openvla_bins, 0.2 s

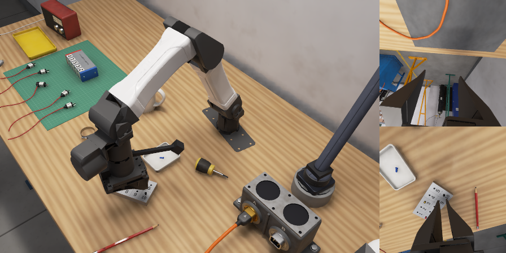R -112 139 924, 0 69 73, 42 66 -62, 15. L 104 370 538, -43 78 45, 49 62 -61, 75. Camera 815, 0 -70 -71

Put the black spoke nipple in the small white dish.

127 133 130 127 131 134 52 128 128 128 128 128 128 255
